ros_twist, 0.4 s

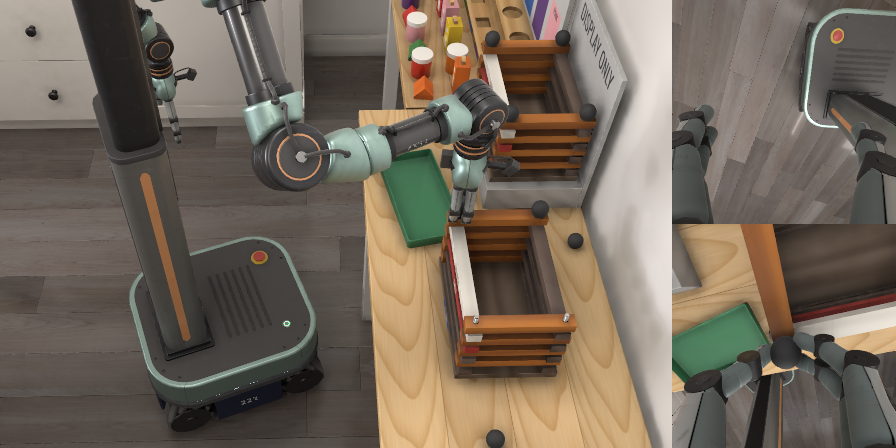R 389 -447 978, 0 -1 -100, -49 -87 1, 18, tips 0 -18 144, 12 16 146, -12 17 145. L 0 300 678, 0 0 -100, 0 -100 0, 126, tips 0 75 145, 12 -74 147, -12 -74 147. Base. Camera -159 -1225 2044, 24 59 -77, 93 -36 1

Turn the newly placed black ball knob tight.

right_twist: {linear: {x: 0.000, y: 0.000, z: 0.000}, angular: {x: 0.00, y: 0.00, z: -0.02}}
right_gripper: {position: 0.022}
right_thumb: {thumb_x: 0.000, thumb_y: -0.074, thumb_z: 0.033}
right_index: {index_x: 0.000, index_y: 0.059, index_z: 0.023}
right_middle: {middle_x: 0.000, middle_y: 0.058, middle_z: 0.023}
left_twist: {linear: {x: 0.000, y: 0.000, z: 0.000}, angular: {x: 0.00, y: 0.00, z: 0.00}}
left_gripper: {position: 0.126}
left_thumb: {thumb_x: 0.000, thumb_y: 0.000, thumb_z: 0.000}
left_index: {index_x: 0.000, index_y: 0.000, index_z: 0.000}
left_middle: {middle_x: 0.000, middle_y: 0.000, middle_z: 0.000}
cmd_vel: {linear: {x: 0.000, y: 0.000}, angular: {z: 0.000}}
